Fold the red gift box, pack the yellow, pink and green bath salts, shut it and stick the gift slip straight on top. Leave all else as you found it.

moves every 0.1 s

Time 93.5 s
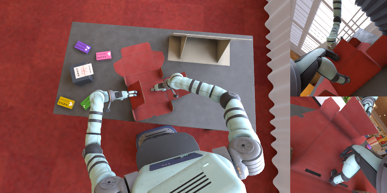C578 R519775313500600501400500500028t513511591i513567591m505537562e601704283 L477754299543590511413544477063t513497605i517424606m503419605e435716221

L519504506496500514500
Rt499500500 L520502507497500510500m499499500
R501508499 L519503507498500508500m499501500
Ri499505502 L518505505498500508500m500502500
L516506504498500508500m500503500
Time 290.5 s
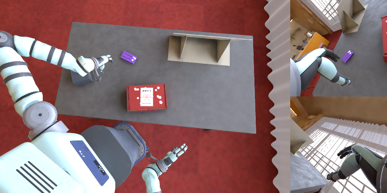C578 R544732227566550556545414523062t512502604i518577605m504576605e516710125 L445723335500600500443500418066t513500604i518422605m503422605e369639323

hold
hold
hold
hold
hold
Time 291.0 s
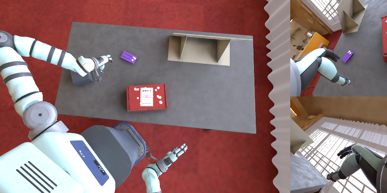C578 R544732227566550556545414523062t512502604i518577605m504576605e516710125 L445723335500600500443500418066t513500604i518422605m503422605e369639323

done
